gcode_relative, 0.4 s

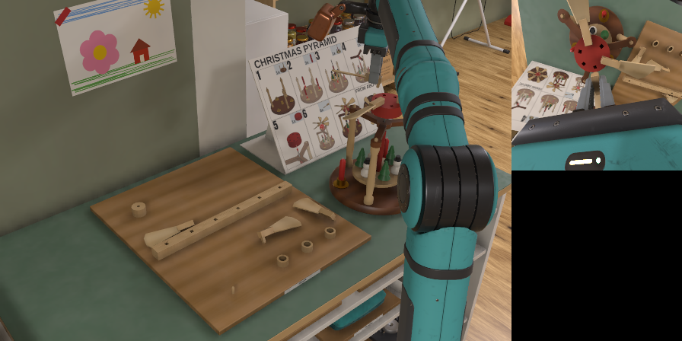R 402 -565 299, 3 -5 -100, -19 98 -5, 12. Camera -6 620 848, 43 -72 -55, -86 -52 0

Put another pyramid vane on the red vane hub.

G91 G1 X-0.4 Y-0.6 Z-11.7 A0.0 B0.0 C0.0 S0.0
